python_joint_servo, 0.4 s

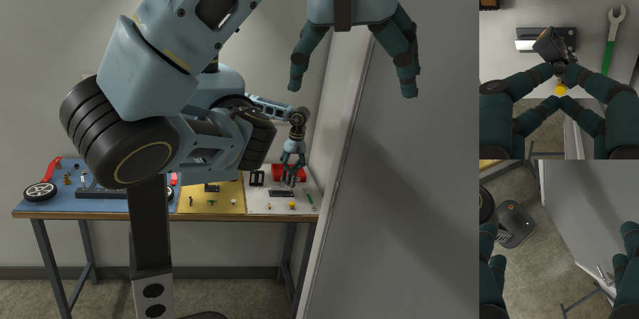R joints 71 145 -19 102 -24 115 -135, 141 -398 657, 43 29 -86, 71 -70 12, 112, tips 19 -66 131, 19 66 131, -19 66 131, -19 -66 131. L joints 50 50 -66 99 -116 86 29, 462 233 136, 0 0 -100, 96 -28 0, 8, tips 18 12 131, 19 -12 131, -19 -5 129, -19 7 129. Torso joints 844. Base. Camera -113 -715 731, 31 83 -46, 95 -32 6
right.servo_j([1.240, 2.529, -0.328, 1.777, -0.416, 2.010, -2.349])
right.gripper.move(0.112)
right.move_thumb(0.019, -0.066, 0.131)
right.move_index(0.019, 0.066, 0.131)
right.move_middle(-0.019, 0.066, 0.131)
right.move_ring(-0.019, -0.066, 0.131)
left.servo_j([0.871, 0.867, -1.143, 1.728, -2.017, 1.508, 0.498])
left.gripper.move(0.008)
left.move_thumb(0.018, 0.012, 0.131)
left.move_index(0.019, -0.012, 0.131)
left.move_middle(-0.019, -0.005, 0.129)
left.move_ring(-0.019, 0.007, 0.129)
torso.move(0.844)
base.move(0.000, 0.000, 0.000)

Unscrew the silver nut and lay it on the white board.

right.servo_j([1.241, 2.529, -0.329, 1.779, -0.416, 2.010, -2.349])
left.servo_j([0.813, 0.800, -1.026, 1.638, -2.070, 1.558, 1.520])
left.gripper.move(0.000)
left.move_thumb(0.018, 0.004, 0.128)
left.move_index(0.019, 0.001, 0.125)
left.move_middle(-0.019, 0.001, 0.126)
left.move_ring(-0.019, 0.001, 0.126)
